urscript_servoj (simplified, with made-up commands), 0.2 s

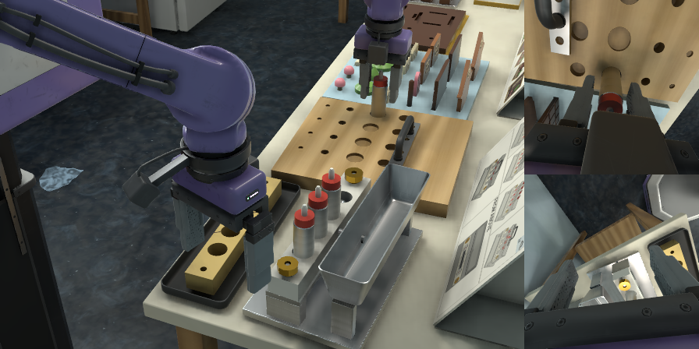R joints 132 11 40 92 119 69 128, 517 -75 195, 0 0 -100, -99 16 0, 94. L joints 152 54 -22 94 120 50 76, 401 567 73, 0 0 -100, -98 -21 0, 44. Torso joints 817. Base. Camera 901 -550 724, -47 68 -57, 83 55 -3
right: servoj([2.2976, 0.1879, 0.6908, 1.5985, 2.0823, 1.2059, 2.2279])
right: rq_move(0)
left: servoj([2.6585, 0.9449, -0.3780, 1.6378, 2.0952, 0.8748, 1.3199])
left: rq_move(134)
set_torso([0.817])
set_base([0.000, 0.000, 0.0000])

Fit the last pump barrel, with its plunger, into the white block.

right: servoj([2.2980, 0.1886, 0.6907, 1.5994, 2.0823, 1.2056, 2.2280])
left: rq_move(243)
set_base([0.000, 0.000, -0.0002])
